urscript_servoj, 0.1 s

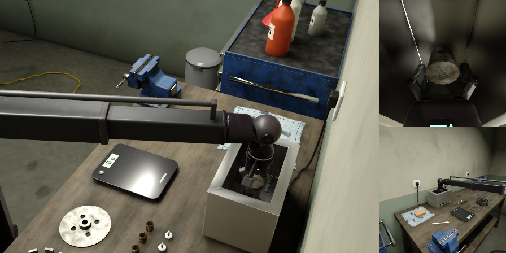R joints -66 245 250 0 -90 -69, 439 893 987, -1 -1 -100, -70 -71 1, 66. Torso joints 682. Camera 1058 395 1807, -70 34 -63, 39 92 6
servoj([-1.1584, 0.245, 0.250, 0.0038, -1.5789, -1.2060])
rq_move(16)
set_torso([0.682])

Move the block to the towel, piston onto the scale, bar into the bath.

rq_move(91)
set_torso([0.711])
